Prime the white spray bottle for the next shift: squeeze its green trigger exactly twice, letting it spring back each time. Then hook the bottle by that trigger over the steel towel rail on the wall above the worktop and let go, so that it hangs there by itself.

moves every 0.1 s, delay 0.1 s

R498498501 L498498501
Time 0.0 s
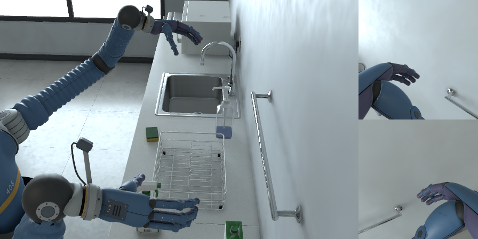C536 R492647392556545570579496439116t515473639i523611642m506611642r489611637e397735341 L507654583568553449438504422116t515527639i523389642m506389642r489389637e409713667

Ri499500500m500498500
Ri497500500m499475498r500488501
Ri495500500m499442479r499450491 L499499500
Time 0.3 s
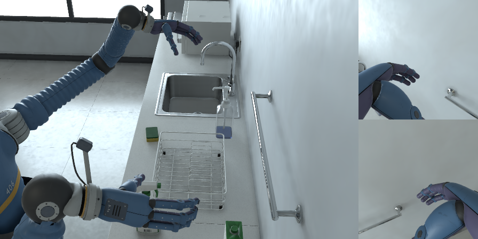C536 R492647392556545570579496439116t515473639i522611642m506608642r489611638e397735341 L507654583568553449438504422116t515527639i523389642m506389642r489389637e409713667

Ri494500500m500434453r500429464
Ri495500500m501457451r502442437
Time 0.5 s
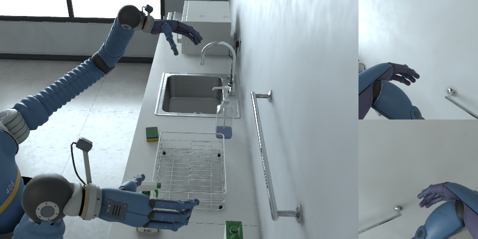C536 R492647392556545570579496439099t515473639i519611642m505562628r489572633e397735341 L507654583568553449438504422116t515527639i523389642m506389642r489389637e409713667

Rm502484465r502475448
R498498500r502495474
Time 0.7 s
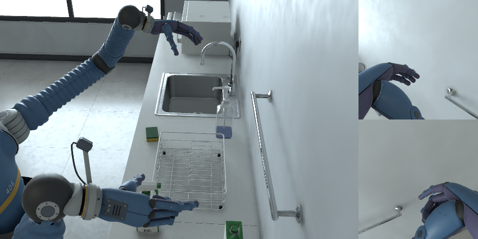C536 R492647392556545570579496439086t515473639i515611642m506536592r490532585e397735341 L507654583568553449438504422116t515527639i523389642m506389642r489389637e409713667

Rm500499493r501500493
Rt500501500
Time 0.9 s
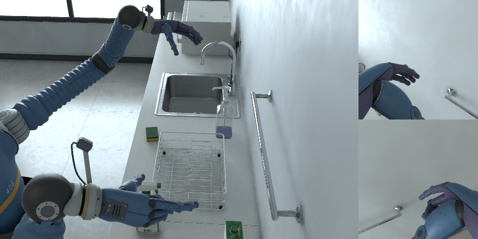C536 R492647392556545570579496439085t515473639i515611642m507534583r491531572e397735341 L507654583568553449438504422116t515527639i523389642m506389642r489389637e409713667

R498501506t500504502i500496500r500500499 L496499499502501499500t500497501i500504500m500504500r500504500
R496504514501498500500t500507503i500493500 L493502495506504497500t500496502i500505500m500505500r500505500
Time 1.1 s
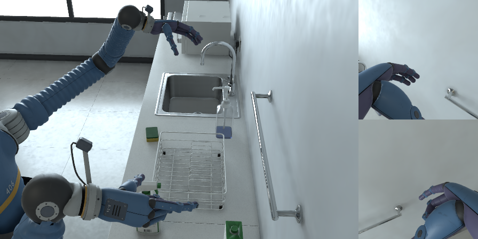C536 R492647392556545570579496439084t515473639i515611642m506534581r491532571e397735341 L507654583568553449438504422116t515527639i523389642m506389642r489389637e409713667

R493509523501497499500t500509502i500490500 L489505491509506495500i500505500m500505500r500505500
R492513529502496499500t500510501i500490500 L487507489512508493500t500495501i500505500m500505500r500505500
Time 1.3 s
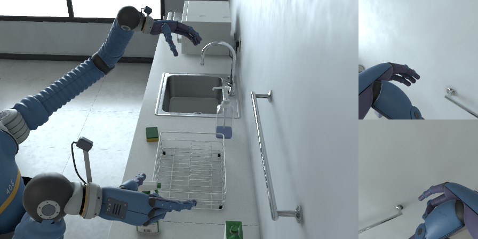C536 R491649396554544571580497441076t515479641i515605642m506534581r491531571e397737342 L506655582567554449435510424115t515524640i523394642m506393642r490393637e407714668

R491516533502495499500t500508502i500490500 L485509487514509492500t500492502i500503500m500501500
R490518535502495499500t500510500i500490500 L485510487514510492500t500478504i499511501m500506500
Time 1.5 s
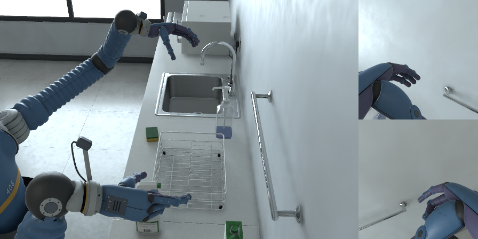C536 R490652402553543573582497443065t515486642i515598642m506534581r491531571e397741342 L503657579567555451432521430109t515520641i523397642m506396642r490396637e406715670

R490519535502495499500t499509503i500496500m500500499r500500499e506521506 L485511486514510492500t500497501i500503500m500502500
R491521534503495500500t500518504i501481499m500500497r500501497 L484512486514510492500t500507498i500498500
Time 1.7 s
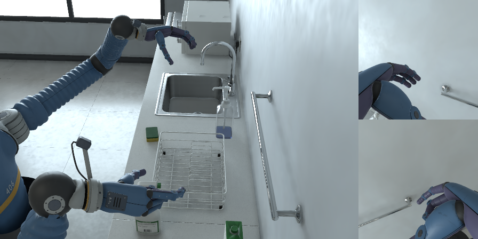C536 R488656410551541576584497445056t515492643i515591642m506534581r491531571e398745342 L500660576567556452429532438092t515508644i522403643m506399642r490397637e404717672

R492523533502495500500t500497499i500498500m501500500r499500500 L484514486514510492500
R491523532502495499500t501497496i500502500m500500501r500500501 L484515485513510492500m500499500e488508510
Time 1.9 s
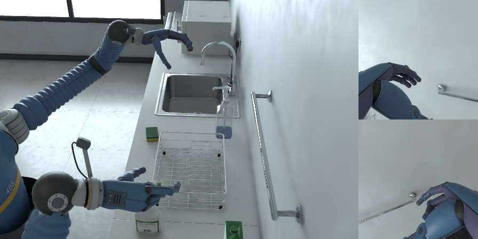C536 R486661417548540578586498448044t515499646i515581642m506534579r491532569e398749343 L497663573567558453427542447102t515516642i523399643m506399642r490397637e401719674

R491525531502495499500t500496496 L484515485513511492500
R491527530502496499500i500501500 L483516485513511492500
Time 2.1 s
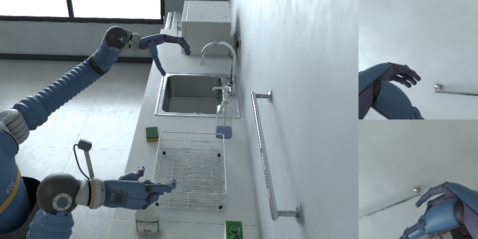C536 R484666424546538580587498451053t515493642i515588642m507534580r491532570e398753344 L494666570567558454426551457106t515519641i523398643m506398642r490397637e398720676

R492527529502496499500t500512503i501484498m500500498r500500498 L484518485514511492500
R493528528502496499500t500501500i499500500m501500500r500500501 L484519485514510492500
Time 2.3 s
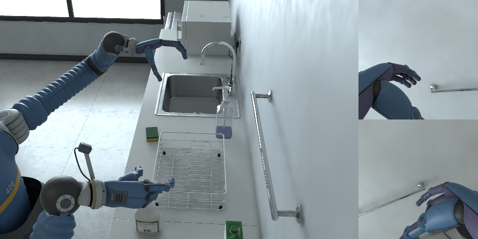C536 R483672430544537582588498453051t515495642i515587642m506534580r491532570e398758344 L491670567567559455426559468106t515519641i523398643m506398642r490397637e396723678

R493529527502496500500i500505500m500500501r500500501e499527505 L485519485513510493500
R492530527502496500500e499528507 L485520485513511493500
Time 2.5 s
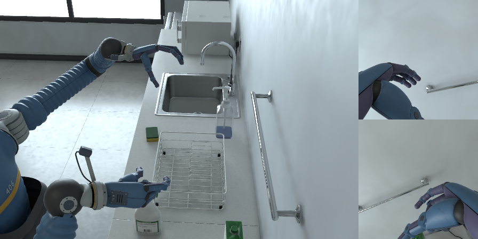C536 R481678436542535584590498456046t515498643i515583642m507534580r491532570e397763345 L488675564567560456428567480106t515519641i523398643m506398642r490397637e394724680

R493530526502496499500 L485521485514512493500
R493530525502496499500 L485521486514511493500
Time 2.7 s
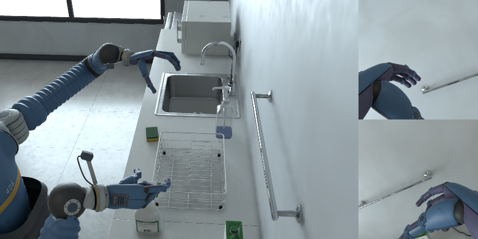C536 R480685442540534585591499458051t515495642i515588642m506534581r491532571e397769346 L485679561567561457430571493106t515519641i523398643m506398642r490397637e391726682

R492532525502496500500 L485524485514511494500
R493532524502496500500 L485525485514511494500
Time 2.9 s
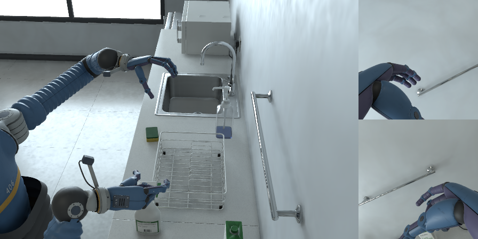C536 R478692447538533587592498461051t515495642i515588642m506534581r491532571e396774347 L482684558566562458434575506106t515519641i523398643m506398642r490397637e389727683

R494533524501496499500 L485525485513511494500
R494533523501497499500e495529509 L484527485513511494500
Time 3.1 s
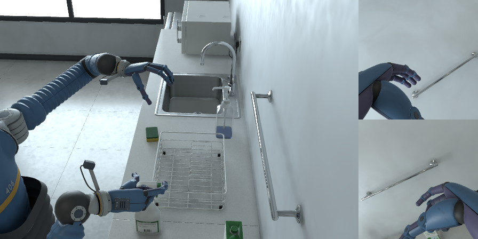C536 R477699453535531588593499463051t515495642i515588642m506534581r491532571e394779349 L479690555566563459438577519106t515519641i523398643m506398642r490397637e387729684

R493533523502497499500e495530510 L484528485514512494500
R493533522502497499500e493530509 L484529485514512494500e492503504
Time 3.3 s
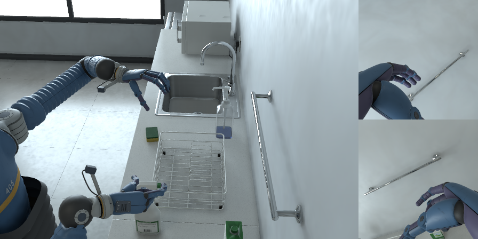C536 R476706458534530589594498465051t515495642i515588642m506534581r491532571e393785350 L476696552566564460444577531106t515519641i523398643m506398642r490397637e385730685

R493533521502497499500e491529509 L485529484513512494500e493502504
R494533521502497500500e491528510 L484529484513512494500
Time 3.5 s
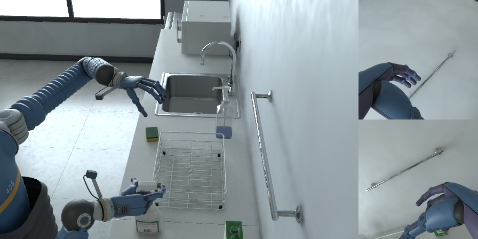C536 R475713463532529590594498467051t515495642i515588642m506534581r491532571e391791352 L473703549565565461451575544106t515519641i523398643m506398642r490397637e383730686

R494534521501497500500e490528510 L485531485514512494500
R494535521501497499500 L485533485514512495500
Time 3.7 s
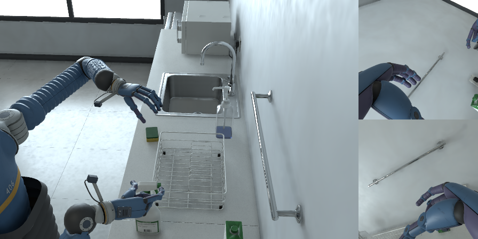C536 R474721467530528591595499469051t515495642i515588642m506534581r491532571e389797354 L470710546565566462458573555106t515519641i523398643m506398642r490397637e382731687

R494534520502497499500 L485533485513511495500
R494535519502497499500 L485535485513511495500
